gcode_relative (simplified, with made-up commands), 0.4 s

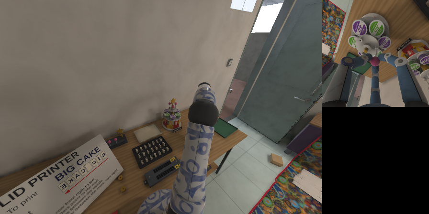R 402 -443 266, 1 -15 -99, 100 10 0, 19, tips 0 -17 146, 14 8 146, -16 9 146. Base. Camera 17 106 769, 73 -42 -55, -50 -87 0

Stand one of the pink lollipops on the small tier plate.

G91 G1 X1.3 Y-0.6 Z-2.4 A0.0 B0.0 C0.0 S3.2
